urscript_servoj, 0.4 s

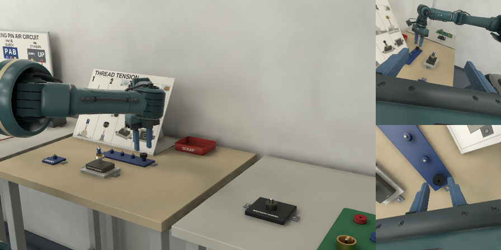R joints 77 41 -82 75 -98 86 -21, 555 -268 64, 1 2 -100, 81 -58 0, 36. L joints 29 36 -8 94 -57 84 -59, 456 165 242, -3 -100 -7, -100 2 6, 110. Torso joints 418. Base. Camera -757 -913 574, 90 33 -29, 34 -94 -1
servoj([1.3513, 0.7217, -1.4363, 1.3061, -1.7151, 1.4939, -0.3694]) # right
rq_move(170) # right
servoj([0.5101, 0.6296, -0.1459, 1.6443, -0.9942, 1.4672, -1.0220]) # left
rq_move(0) # left
set_torso([0.418])
set_base([0.000, 0.000, 0.0000])

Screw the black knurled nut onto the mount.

servoj([1.3176, 0.6790, -1.4671, 1.2388, -1.7355, 1.4751, -0.4233]) # right
servoj([0.5106, 0.6297, -0.1455, 1.6443, -0.9932, 1.4676, -1.0218]) # left
